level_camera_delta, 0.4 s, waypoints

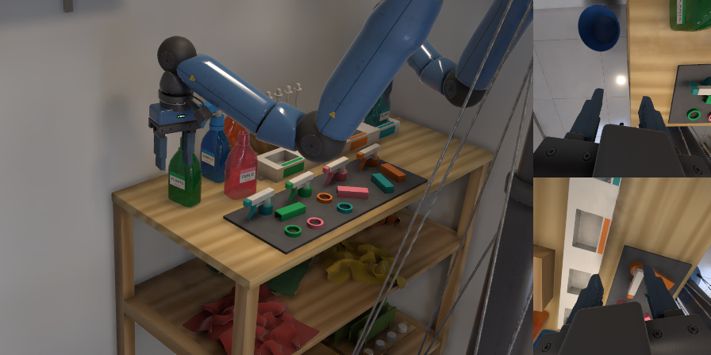R 343 648 1830, 0 100 0, 96 0 -29, 56. L -145 638 1323, -1 100 0, 84 1 54, 50. Base. Camera 828, 3 45 89, 100 -7 0

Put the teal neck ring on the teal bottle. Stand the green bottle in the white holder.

R459545353500490500500 L505490638501518499500 B500500500
